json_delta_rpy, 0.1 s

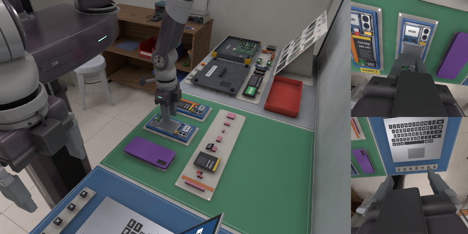R 299 -286 1066, 0 0 -100, 0 -100 0, 94. L 313 164 855, 9 -1 -100, -11 -99 0, 35. Base. Camera 550 -417 1362, -27 73 -63, 93 37 2

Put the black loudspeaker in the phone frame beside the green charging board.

{"left": {"position": {"x": 20.0, "y": -5.9, "z": 0.5}, "rotation": {"roll": -0.7, "pitch": -3.3, "yaw": 0.3}}}
